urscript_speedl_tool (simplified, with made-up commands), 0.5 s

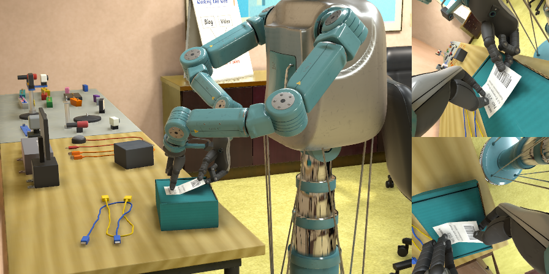R -22 530 1768, -62 40 -67, 47 88 9, 0, tips 16 45 123, 17 56 124, 7 45 63. L -104 539 1750, -17 99 -2, 13 0 -99, 0, tips 15 -36 124, 16 -57 126, 6 -44 74. Base. Camera 1416, 0 23 97, 100 2 0

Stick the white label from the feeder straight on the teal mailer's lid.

right: speedl(in_tool([0.005, 0.007, 0.008, -0.31, -0.01, 0.22]), a=5)
right: rq_move(254)
right: set_thumb([0.000, 0.000, 0.000])
right: set_index([0.000, 0.000, 0.000])
right: set_middle([0.000, 0.000, 0.000])
left: speedl(in_tool([0.071, 0.000, -0.017, 0.00, 0.39, 0.00]), a=5)
left: rq_move(255)
left: set_thumb([0.000, 0.000, 0.000])
left: set_index([-0.002, -0.001, 0.000])
left: set_middle([0.000, 0.000, 0.000])
set_base([0.000, 0.000, 0.000])
